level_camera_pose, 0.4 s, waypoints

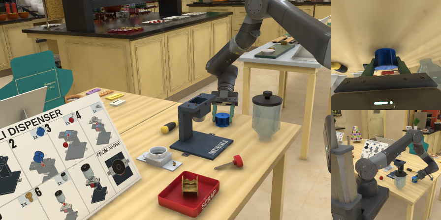R 203 540 1252, -21 71 -68, 96 0 -29, 57. Base. Camera 1325, -2 36 93, 100 6 0
R551635563479571432596500471057 B500500500

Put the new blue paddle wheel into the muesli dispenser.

R551634563478571433596504473047
